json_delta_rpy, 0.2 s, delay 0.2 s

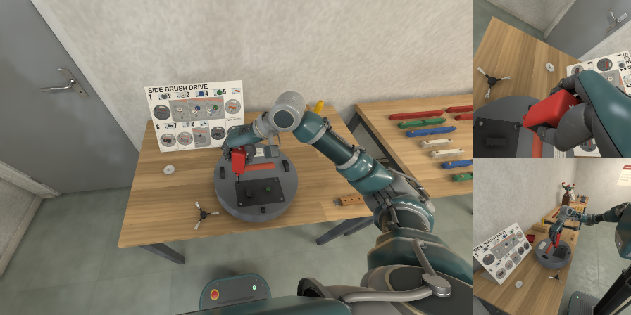R 454 -68 1030, 0 0 -100, 36 93 0, 36, tips 15 22 124, 21 73 125, 3 73 125, -13 66 121, -28 69 109. Base. Camera 126 -14 1492, 58 -8 -81, -14 -99 0

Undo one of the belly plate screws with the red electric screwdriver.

{"arm": {"position": {"x": 0.0, "y": -0.8, "z": -3.4}, "grip": 0.22, "thumb": {"thumb_x": 3.5, "thumb_y": 17.9, "thumb_z": -12.2}, "index": {"index_x": 0.1, "index_y": -11.5, "index_z": -4.2}, "middle": {"middle_x": 0.7, "middle_y": -5.4, "middle_z": -1.5}, "ring": {"ring_x": 0.4, "ring_y": -1.3, "ring_z": -0.3}}}
